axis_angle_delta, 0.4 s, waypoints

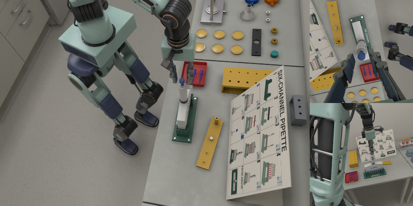R 480 -63 298, 0 0 -100, -93 -37 0, 35. Base. Camera 808 -535 1079, -38 37 -85, 83 55 -13

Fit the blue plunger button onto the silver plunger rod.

position: 0.0 0.0 1.4; rotation: 0.13 -0.71 0.69 0.1; gripper: 3.6
base: 0.0 0.0 0.0
